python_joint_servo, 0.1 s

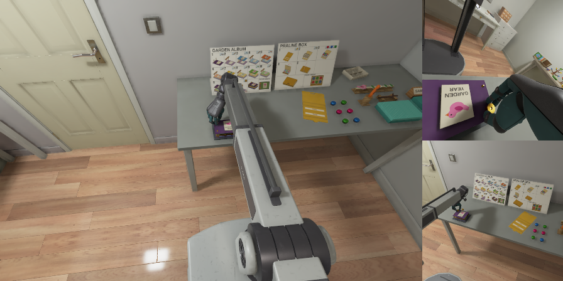R joints 2 80 277 26 -106 -134, 709 46 58, 1 -1 -100, -68 73 -1, 15, tips 15 32 122, 24 60 122, 6 64 123, -9 31 78, -18 32 70. Torso joints 675. Base. Camera 26 162 864, 57 -7 -82, -12 -99 0
arm.servo_j([0.034, 1.390, 0.277, 0.454, -1.844, -2.332])
arm.gripper.move(0.015)
arm.move_thumb(0.015, 0.032, 0.122)
arm.move_index(0.024, 0.060, 0.122)
arm.move_middle(0.006, 0.064, 0.123)
arm.move_ring(-0.009, 0.031, 0.078)
arm.move_little(-0.018, 0.032, 0.070)
torso.move(0.675)
base.move(0.000, 0.000, 0.000)

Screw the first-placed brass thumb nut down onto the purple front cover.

arm.gripper.move(0.000)
arm.move_thumb(0.019, 0.058, 0.110)
arm.move_index(0.021, 0.048, 0.119)
arm.move_middle(0.005, 0.051, 0.117)
arm.move_ring(-0.009, 0.030, 0.075)
arm.move_little(-0.017, 0.031, 0.066)
